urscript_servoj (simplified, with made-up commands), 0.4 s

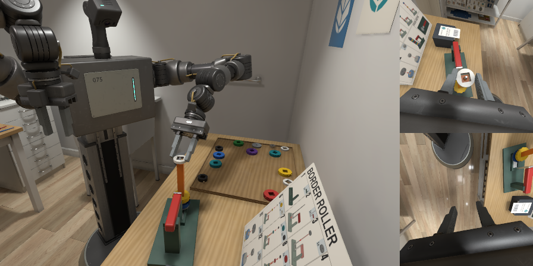R joints 150 40 -118 136 -67 40 -130, 360 -260 1153, 0 0 -100, 74 67 0, 45. L joints 100 31 -98 118 -39 -9 -73, 521 9 1044, 27 -67 -69, -92 -38 1, 40. Torso joints 726. Camera 992 -359 1377, -66 63 -40, 69 73 1
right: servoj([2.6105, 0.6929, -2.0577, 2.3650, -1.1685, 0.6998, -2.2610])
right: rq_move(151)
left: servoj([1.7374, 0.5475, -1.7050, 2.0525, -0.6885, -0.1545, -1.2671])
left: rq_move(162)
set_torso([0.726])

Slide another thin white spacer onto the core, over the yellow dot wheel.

left: servoj([1.7146, 0.5484, -1.7116, 2.0501, -0.6769, -0.1701, -1.2876])
left: rq_move(185)
